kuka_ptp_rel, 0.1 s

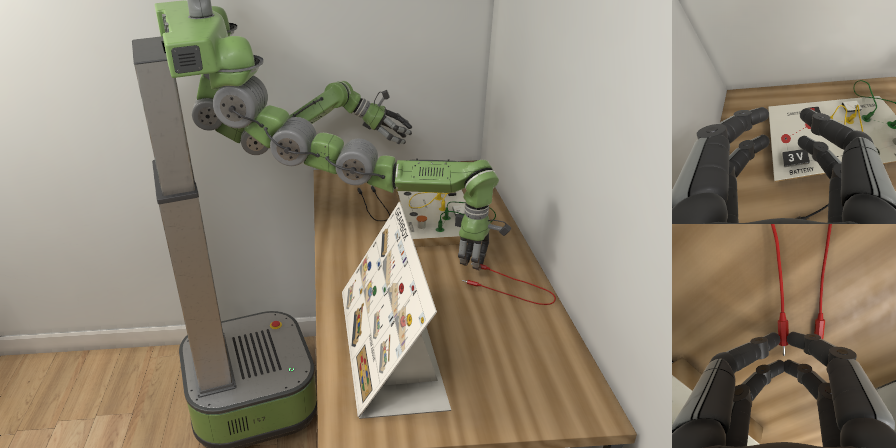R joints 30 51 11 30 37 -111 143, 605 -504 39, 1 0 -100, -73 -69 -1, 6, tips 18 -11 146, 18 11 146, -18 5 145, -18 -6 145. L joints -12 -19 61 79 32 -75 100, 632 32 201, 77 -34 -53, -41 -91 0, 34, tips 19 25 146, 18 -25 147, -18 -25 147, -18 25 147. Torso joints 684. Base. Camera -102 -1689 980, 23 83 -51, 95 -30 -5

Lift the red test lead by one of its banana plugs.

R: PTP_REL {A1 0.79, A2 1.52, A3 1.23, A4 -0.74, A5 1.72, A6 -1.19, A7 -0.29}
R: GRIP(0.0)
L: PTP_REL {A1 -0.04, A2 0.02, A3 0.44, A4 0.07, A5 0.14, A6 -0.64, A7 0.37}
L: GRIP(33.9)
